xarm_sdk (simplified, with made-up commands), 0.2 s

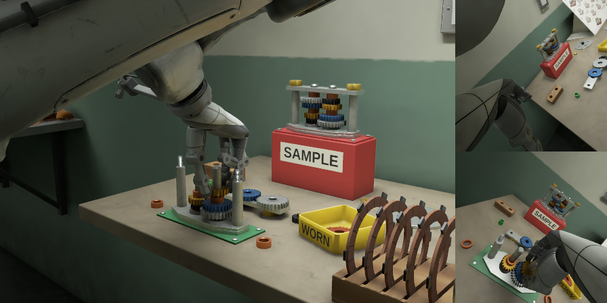R 518 154 70, 0 0 -100, 92 39 0, 29, tips 15 30 134, 25 74 135, 6 75 135, -11 47 60. L 501 480 189, 0 0 -100, -100 0 0, 104, tips 9 10 133, 25 -112 135, 6 -113 135, -11 -113 131. Camera 236 -559 303, 38 90 -23, 92 -39 -1
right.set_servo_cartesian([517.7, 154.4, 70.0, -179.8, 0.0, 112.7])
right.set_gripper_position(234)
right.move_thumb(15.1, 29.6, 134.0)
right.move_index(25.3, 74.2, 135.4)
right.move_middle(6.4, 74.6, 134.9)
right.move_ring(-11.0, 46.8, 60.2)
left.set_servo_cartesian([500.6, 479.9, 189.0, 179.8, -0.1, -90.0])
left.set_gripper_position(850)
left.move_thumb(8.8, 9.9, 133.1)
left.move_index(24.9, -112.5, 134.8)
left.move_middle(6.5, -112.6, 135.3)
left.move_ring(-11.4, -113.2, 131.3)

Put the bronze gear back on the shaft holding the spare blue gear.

right.set_servo_cartesian([517.6, 154.1, 66.6, -179.8, 0.0, 112.7])
right.set_gripper_position(112)
right.move_thumb(14.1, 44.6, 130.0)
right.move_index(24.3, 67.0, 133.9)
right.move_middle(6.3, 66.4, 132.0)
right.move_ring(-11.0, 46.9, 60.2)
left.set_servo_cartesian([500.3, 479.7, 189.3, 179.9, -0.1, -90.0])
